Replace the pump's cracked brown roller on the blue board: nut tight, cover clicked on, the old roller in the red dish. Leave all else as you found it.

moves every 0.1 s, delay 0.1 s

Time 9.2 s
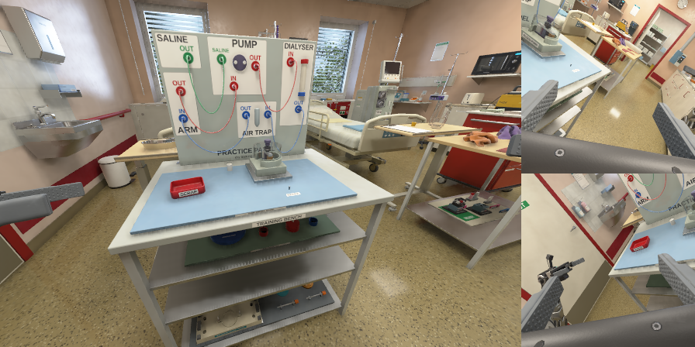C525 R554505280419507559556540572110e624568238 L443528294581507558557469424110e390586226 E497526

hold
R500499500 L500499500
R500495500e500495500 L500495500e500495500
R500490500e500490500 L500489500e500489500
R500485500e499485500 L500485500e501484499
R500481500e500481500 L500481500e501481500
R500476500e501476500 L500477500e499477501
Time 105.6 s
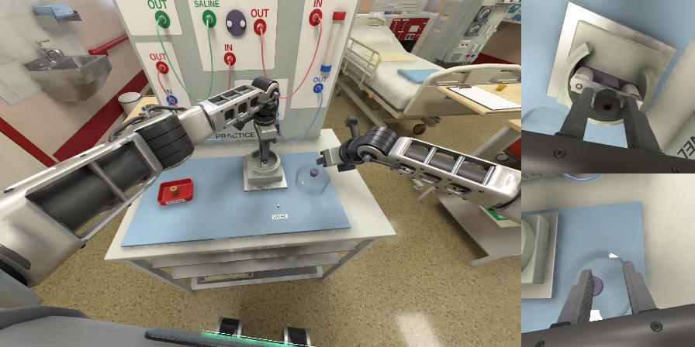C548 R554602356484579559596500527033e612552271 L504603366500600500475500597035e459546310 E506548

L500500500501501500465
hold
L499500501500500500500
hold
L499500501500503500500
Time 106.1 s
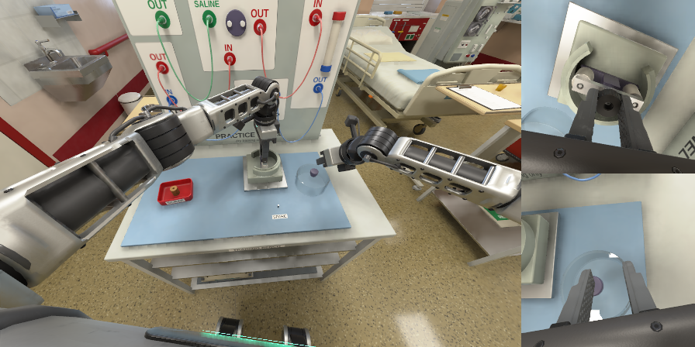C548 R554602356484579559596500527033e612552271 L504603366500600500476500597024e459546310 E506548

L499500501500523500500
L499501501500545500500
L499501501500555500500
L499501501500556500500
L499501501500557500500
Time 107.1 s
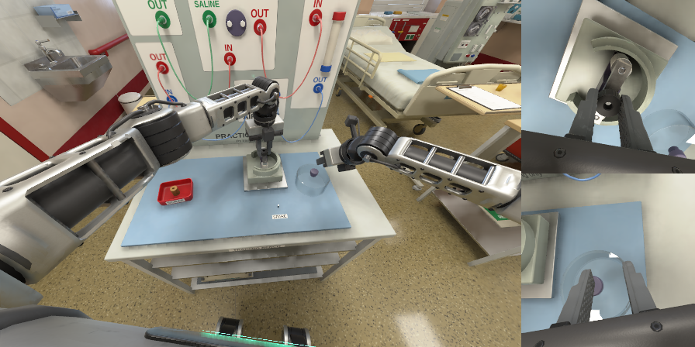C548 R554602356484579559596500527033e612552271 L504603366500600500598500521024e458544311 E506548

L499501501500557500500
L500501501500557500500
L500501501500557500500
L500501501500557500500
L500501501500557500500
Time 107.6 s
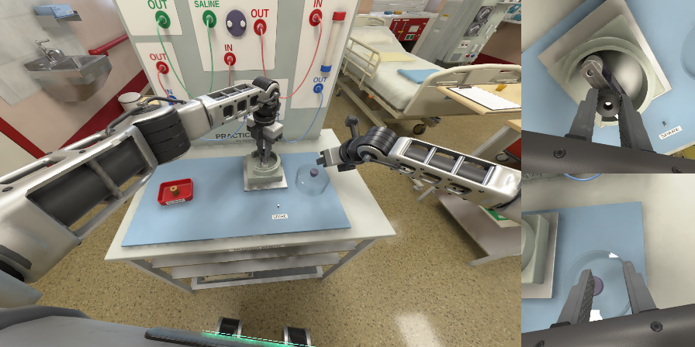C548 R554602356484579559596500527033e612552271 L504603366500600500567500426024e458543311 E506548

L500501501500557500500
L500501501500557500500
L500501501500558500500
L500501501500558500500
L500501501500557500500e500503499
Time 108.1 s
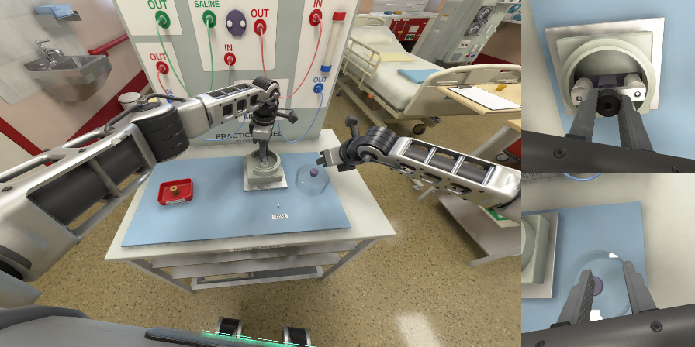C548 R554602356484579559596500527033e612552271 L504603366500600500468500405024e458542311 E506548

L500501501500556500500
L500501501500556500500
L500501500500557500500
L500501500500557500500
L500501500500556500500
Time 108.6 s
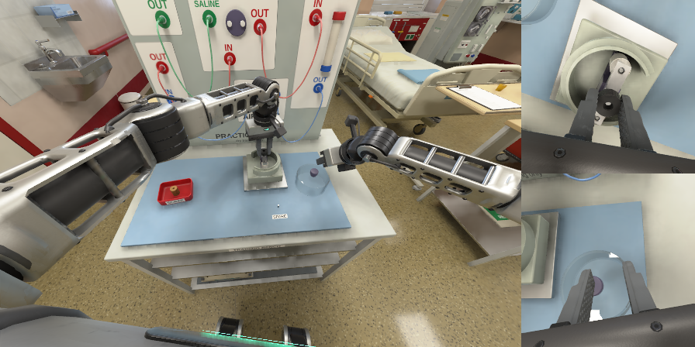C548 R554602356484579559596500527033e612552271 L504603366500600500402500482024e458542311 E506548

L500501500500552500500
L499501500500533500500
L499501501500512500500
hold
hold
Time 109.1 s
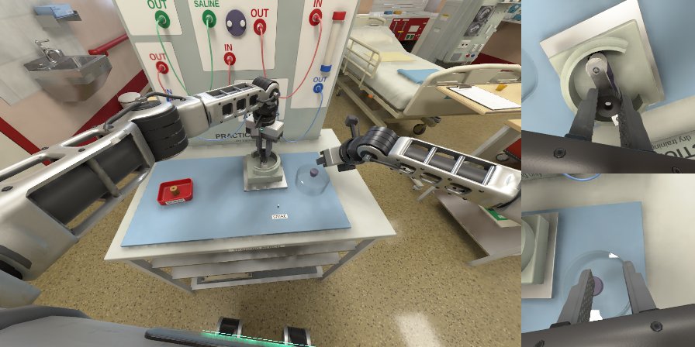C548 R554602356484579559596500527033e612552271 L504603366500600500414500551024e458541311 E506548

L499501500500500500511
hold
hold
hold
L501500500500496500500
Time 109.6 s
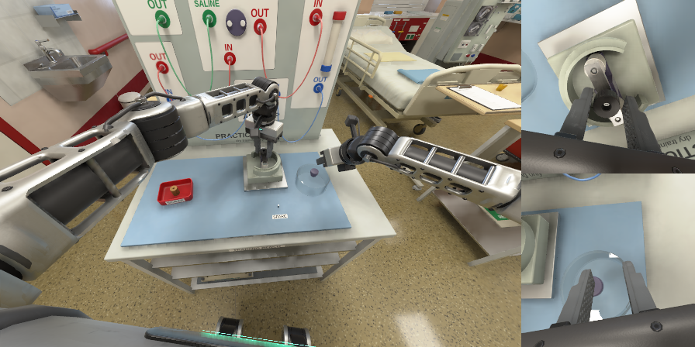C548 R554602356484579559596500527033e612552271 L504603366500600500414500551035e457541311 E506548

L500500500500476500500
L500499500500455500500
L500499500500446500500
L500500500500444500500
L500500500500444500500
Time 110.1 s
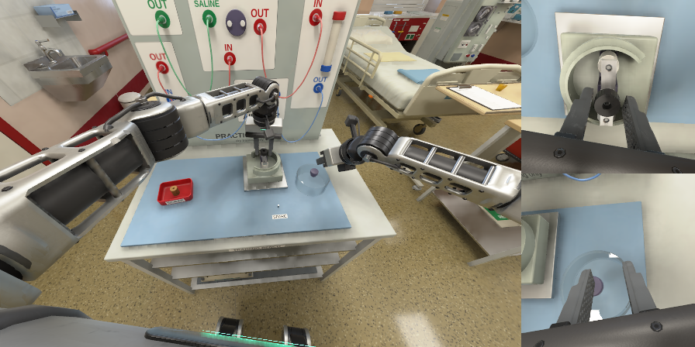C548 R554602356484579559596500527033e612552271 L504603366500600500400500498035e458541311 E506548

L500500500500444500500
L500500500500443500500
L500500500500443500500
L501500500500444500500
L501500500500444500500
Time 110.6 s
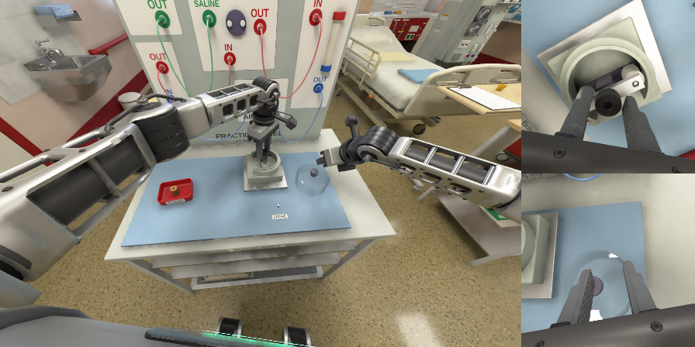C548 R554602356484579559596500527033e612552271 L504603366500600500452500412035e458542311 E506548

L500500500500444500500
L500500500500443500500
L500500500500443500500e500505499
L500500500500444500500
L500500500500444500500
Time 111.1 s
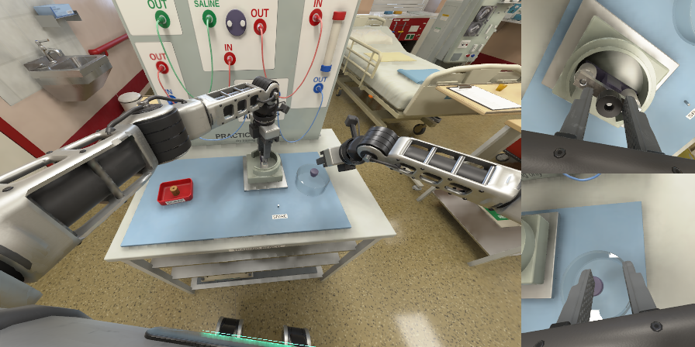C548 R554602356484579559596500527033e612552271 L504603366500600500553500415035e458543311 E506548

L500500500500444501500
L500500500500444501500
L500500500500443500500
L500500500500443500500
L500500500500444500500
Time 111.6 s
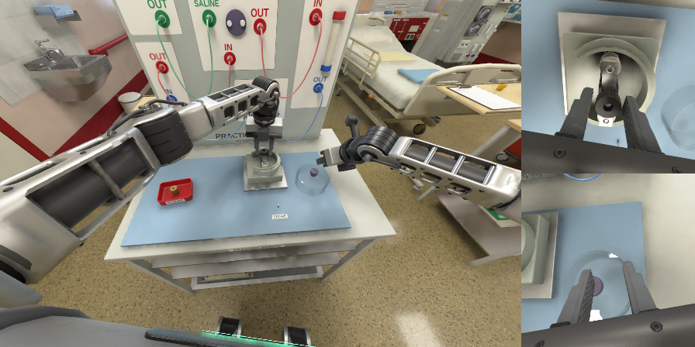C548 R554602356484579559596500527033e612552271 L504603366500600499600500505035e458544310 E506548

L500500500500444500500
L500500500500443500500
L500500500500443500500
L500500500500444501500
L500500500500444501500
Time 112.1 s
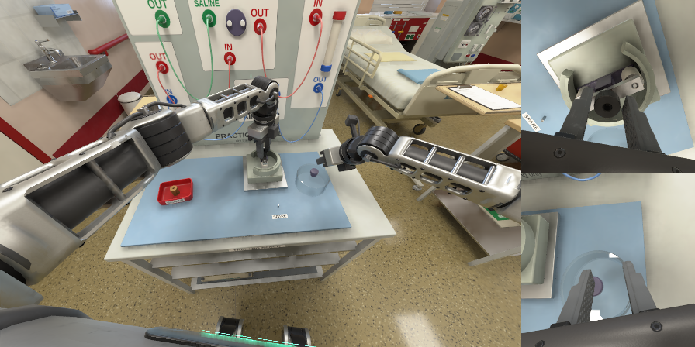C548 R554602356484579559596500527033e612552271 L504603366501600500545500589035e458545310 E506548

L501500500500448500500
L500500500500467500500
L500500500500488500500
hold
L500500500
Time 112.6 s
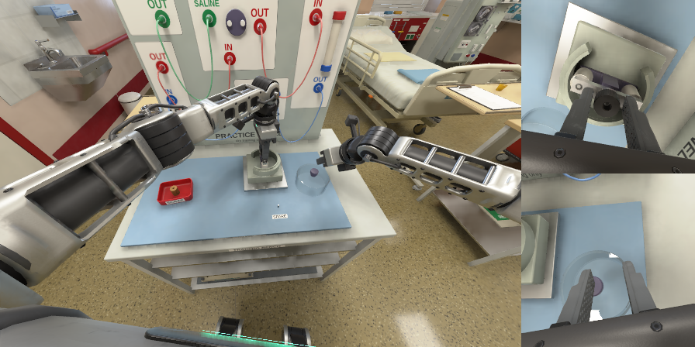C548 R554602356484579559596500527033e612552271 L504603366500600500475500597035e459545310 E506548

L500500500500500500465
hold
hold
hold
L499500501501504500500
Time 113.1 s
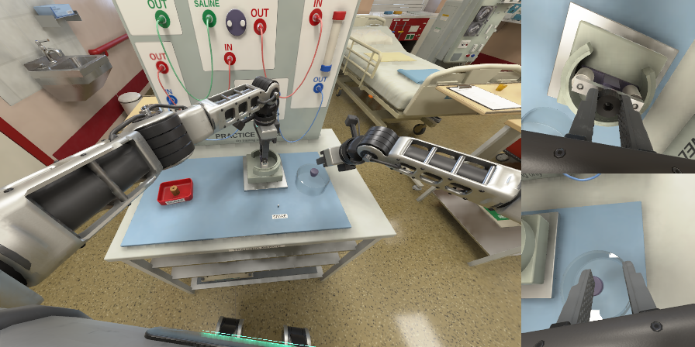C548 R554602356484579559596500527033e612552271 L504603366500600500475500597024e459545310 E506548

L499500501501524500500
L500501501500546500500
L500501501500557500500
L500501501500558500500
L499501501500558500500e499502499
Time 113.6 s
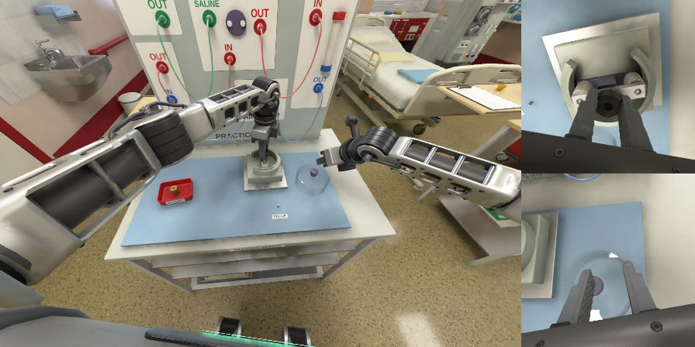C548 R554602356484579559596500527033e612552271 L504603366500600500542500591024e459544310 E506548

L499501501500559499500
L499501501500559499500
L500501501500558500500
L500501501500558500500
L500501501500558500500
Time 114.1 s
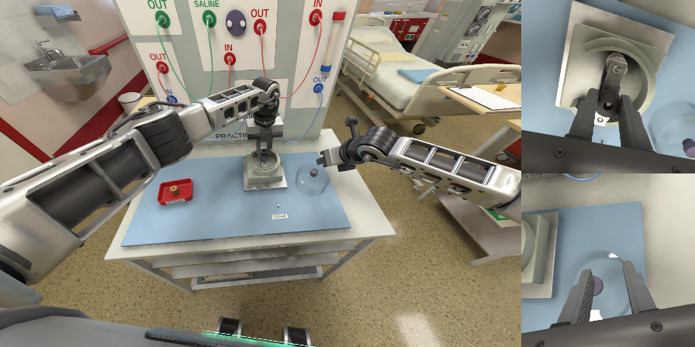C548 R554602356484579559596500527033e612552271 L504603366500600500600500505024e459544310 E506548

L499501501500558500500
L499501501499559500500
L499501501499559500500
L500501501500558500500
L500501501500558500500
